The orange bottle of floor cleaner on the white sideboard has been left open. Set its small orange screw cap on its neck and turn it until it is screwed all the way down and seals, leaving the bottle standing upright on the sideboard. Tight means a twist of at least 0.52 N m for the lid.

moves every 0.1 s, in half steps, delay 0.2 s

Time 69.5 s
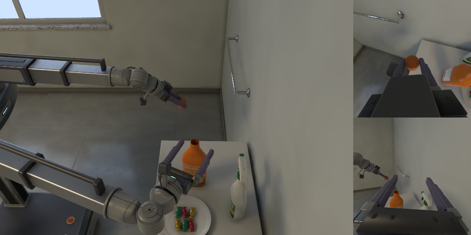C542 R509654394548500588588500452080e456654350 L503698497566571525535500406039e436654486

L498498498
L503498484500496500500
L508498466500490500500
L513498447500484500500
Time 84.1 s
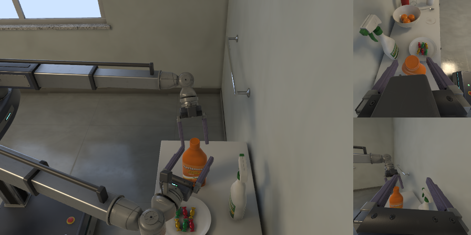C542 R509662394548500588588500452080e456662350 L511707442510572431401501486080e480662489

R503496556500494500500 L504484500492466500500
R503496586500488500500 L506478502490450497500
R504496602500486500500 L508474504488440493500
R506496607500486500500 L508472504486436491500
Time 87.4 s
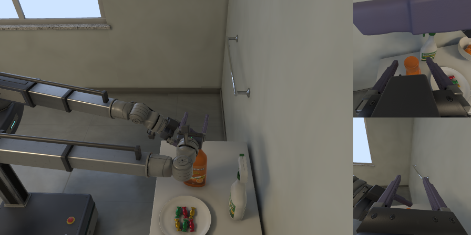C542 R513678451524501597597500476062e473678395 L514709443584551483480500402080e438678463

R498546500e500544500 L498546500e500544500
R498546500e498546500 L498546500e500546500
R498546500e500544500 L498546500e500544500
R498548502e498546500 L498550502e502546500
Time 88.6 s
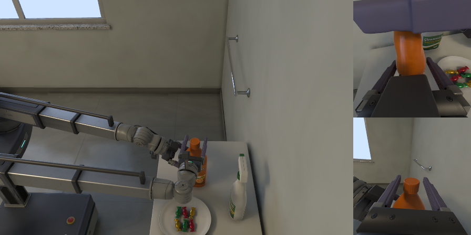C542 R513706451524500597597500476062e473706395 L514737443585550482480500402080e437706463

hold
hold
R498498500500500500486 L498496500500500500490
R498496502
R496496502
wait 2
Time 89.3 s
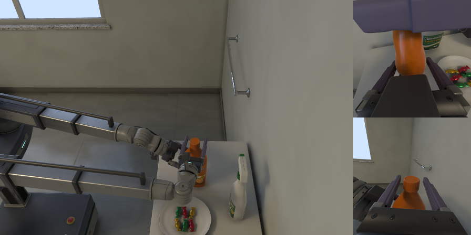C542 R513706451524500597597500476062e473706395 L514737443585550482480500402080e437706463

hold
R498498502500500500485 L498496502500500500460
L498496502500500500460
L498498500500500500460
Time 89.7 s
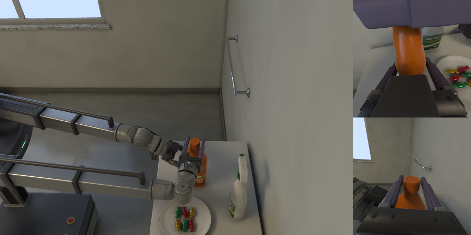C542 R513706451524500597597500476044e473706395 L514737443585550482480500402065e437706463

R500496500 L498496500500500500490
R500496500500504500491 L498496500500500500490
R504496498500516500500 L498496500500500500490
R506496498500530500500
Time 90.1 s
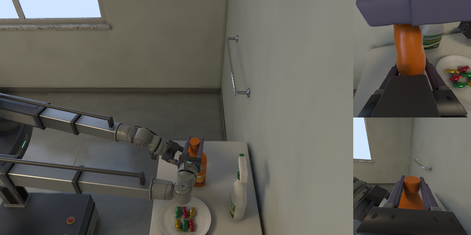C542 R513706451524500597597500476038e473706395 L514737443585550482480500402059e437706463

R508496496500538500500
R506496496500540500500
R506496496500540500500
R506496496500538500500
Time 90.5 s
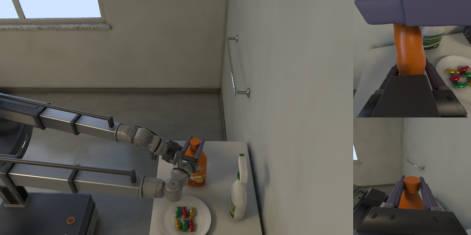C542 R514706450544500590590501456038e460706400 L514737443585550482480500402059e437706463

R502496498500524500500
hold
R498496500
hold
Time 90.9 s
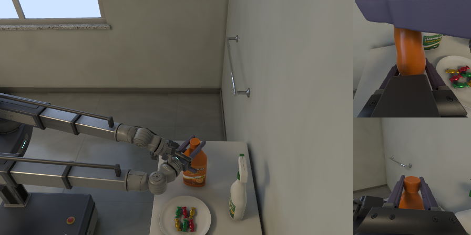C542 R516706450563500578578501437038e451706405 L514737443585550482480500402059e437706463

R498496500500500498514
hold
hold
R498496502500500500500
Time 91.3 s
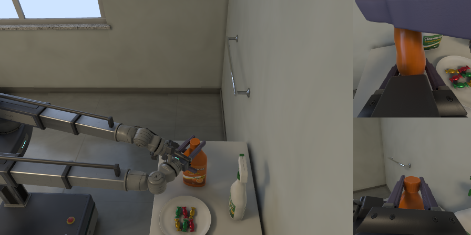C542 R516706450563500578578500437038e452706405 L514737443585550482480500402059e437706463

hold
hold
hold
hold
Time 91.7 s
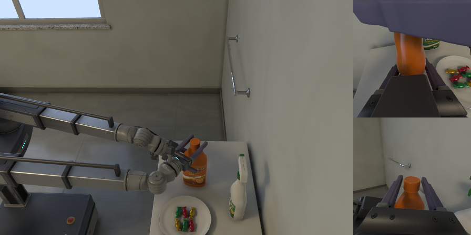C542 R516706450563500578578501437052e452706405 L514737443585550482480500402059e437706463

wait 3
R498496502
hold
hold
R496496502
R496496502500496500500
R492496506500476500500
R488496507500454498500
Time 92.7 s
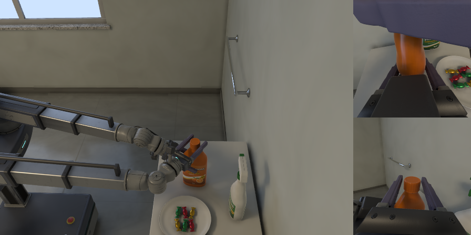C542 R516706450562500579579501438052e452706405 L514737443585550482480500402059e437706463

R486496505500442498500
R486496505500444500500
R488498503500464500500
hold
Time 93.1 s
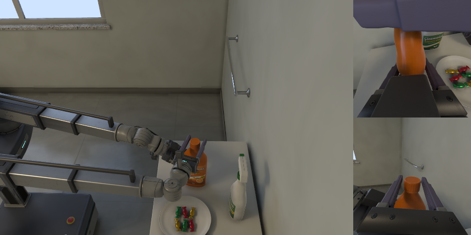C542 R513706451530499595595500470052e470706396 L514737443585550482480500402059e437706463

hold
hold
R498496502500500500481
hold
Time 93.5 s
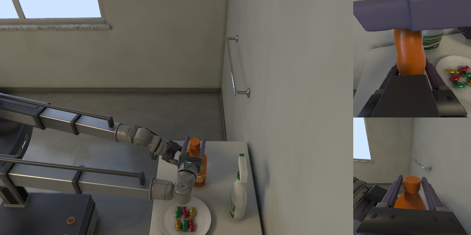C542 R513706451524500597597500476052e473706395 L514737443585550482480500402059e437706463

hold
hold
hold
hold
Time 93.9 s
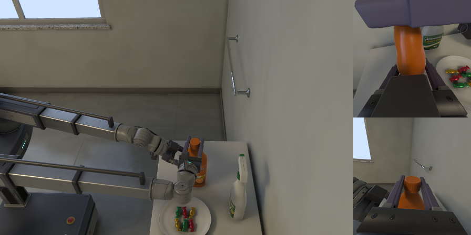C542 R513706451524500597597500476039e473706395 L514737443585550482480500402059e437706463

R498496500500502500500
R502496500500516500491
R506496498500532500500
R506496498500538498500
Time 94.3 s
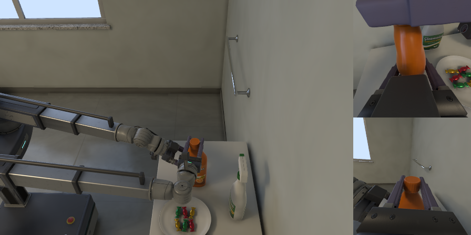C542 R513706451528500596596500472039e471706396 L514737443585550482480500402059e437706463

R506496496500540498500
R506494496500540500500
R506494496500538500500
R502494498500522500500
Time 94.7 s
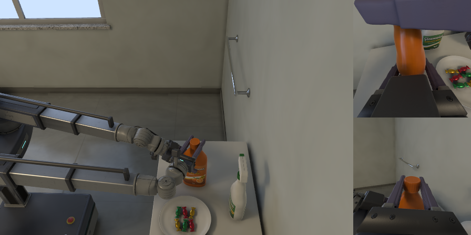C542 R515706450555500584584500445038e456706402 L514737443585550482480500402059e437706463

hold
hold
R498494500
hold
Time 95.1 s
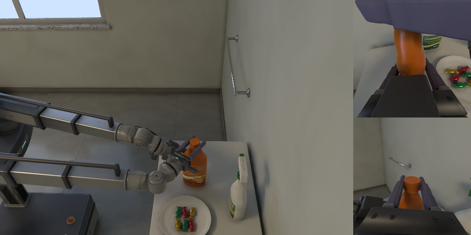C542 R516706450563500578578500437038e452706405 L514737443585550482480500402059e437706463

hold
R498494502500502500514
hold
hold
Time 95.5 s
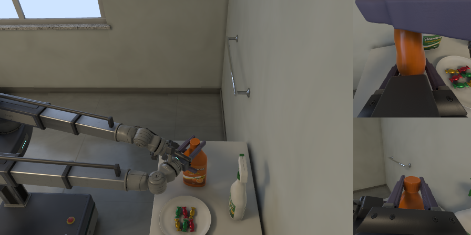C542 R516706450563500578578500437038e451706405 L514737443585550482480500402059e437706463

hold
hold
hold
hold
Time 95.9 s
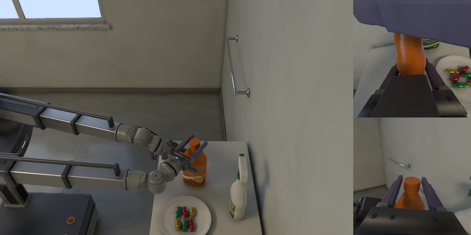C542 R516706450563500578578501437052e451706405 L514737443585550482480500402059e437706463

hold
R492496504500474500500
R486496507500450500500
R488496505500442498500
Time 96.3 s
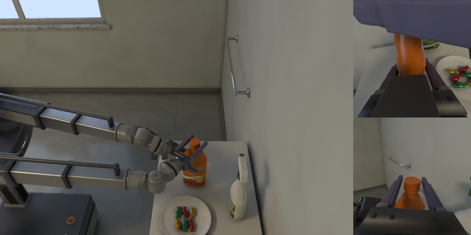C542 R515706451558500582582501442052e454706403 L514737443585550482480500402059e437706463

R486496505500444498500
R488498503500464500500
R494498500500486500500
R494496502
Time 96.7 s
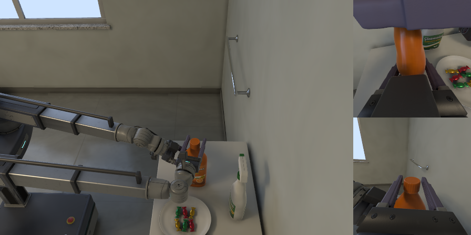C542 R513706451525500597597500475052e473706395 L514737443585550482480500402059e437706463

hold
R498496502500500500481
hold
hold
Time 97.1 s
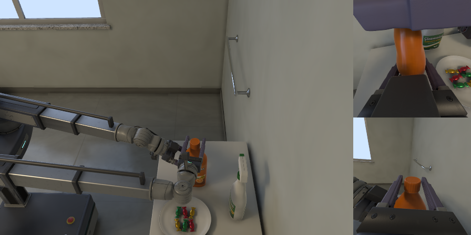C542 R513706451524500597597500476052e473706395 L514737443585550482480500402059e437706463

hold
R498496500
hold
R498496500500504500500
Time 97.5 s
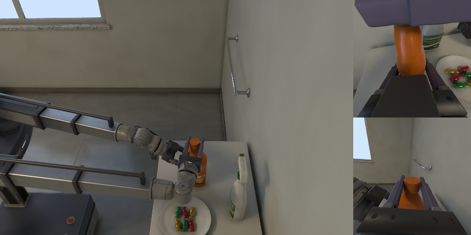C542 R513706451524500597597500476039e473706395 L514737443585550482480500402059e437706463

R502496500500518500500
R506496498500530500491
R506496498500538500500
R506496496500540500500
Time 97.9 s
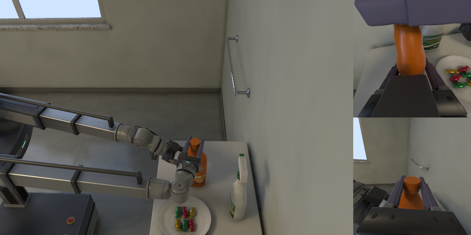C542 R514706451535500594594500465039e467706397 L514737443585550482480500402059e437706463

R506496496500540500500
R504496496500536500500
R502496498500522500500
hold
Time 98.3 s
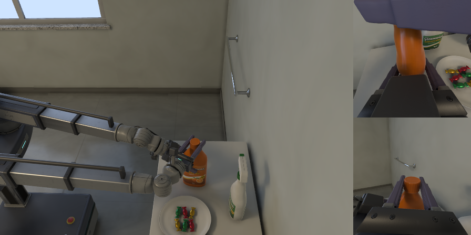C542 R516706450560500580580500440038e453706404 L514737443585550482480500402059e437706463

R498496500500502500500
hold
hold
hold
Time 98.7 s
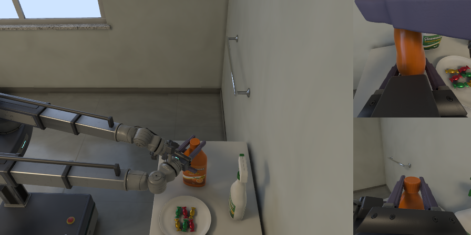C542 R516706450563500578578500437038e451706405 L514737443585550482480500402059e437706463

R498496500500500500514
hold
hold
hold
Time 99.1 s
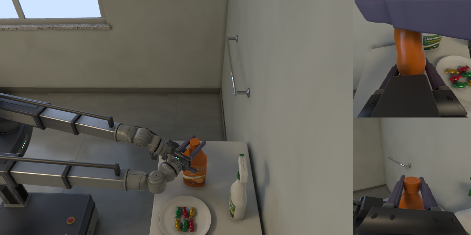C542 R516706450563500578578500437038e452706405 L514737443585550482480500402059e437706463

hold
R496496502
hold
hold
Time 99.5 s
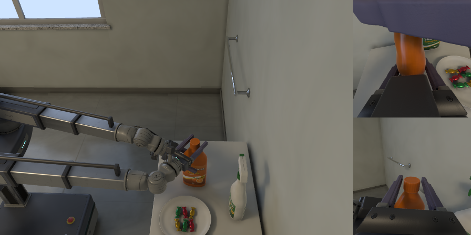C542 R516706450563500578578501437052e451706405 L514737443585550482480500402059e437706463

hold
R494496506500476500500
R487496509500452500500
R488498505500440498500
R484498505500442498500
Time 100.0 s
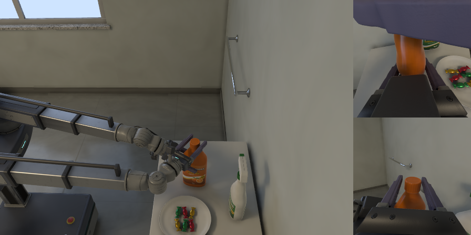C542 R515706451554500584584501446052e459706401 L514737443585550482480500402059e437706463

R488496503500464500500
R494496502500486500500
hold
hold
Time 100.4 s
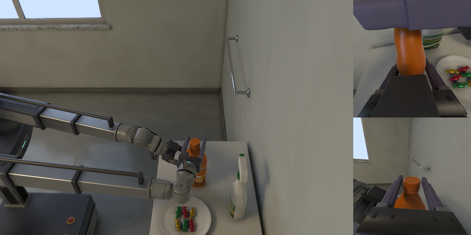C542 R513706451525500597597500475052e473706395 L514737443585550482480500402059e437706463

R498496500500500500481
hold
hold
hold
hold
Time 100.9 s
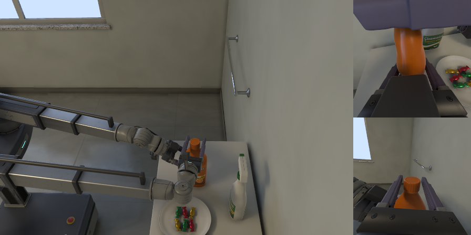C542 R513706451524500597597500476052e473706395 L514737443585550482480500402059e437706463

hold
R498496502500504500500
R502496500500516500500
R504496498500530500492
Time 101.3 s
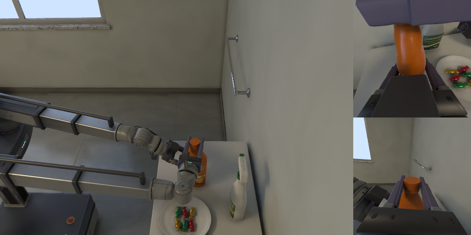C542 R513706451524500597597500476039e473706395 L514737443585550482480500402059e437706463

R506496498500538500500
R506496496500540500500
R506496496500540500500
R504496496500536500500
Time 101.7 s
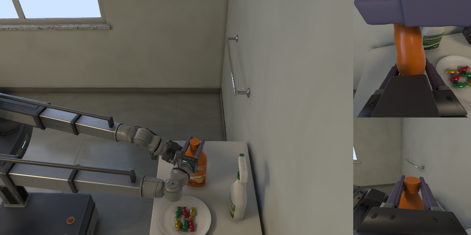C542 R514706451545500589589500455039e460706400 L514737443585550482480500402059e437706463

R502496498500522500500
hold
R498496500500502500500
hold
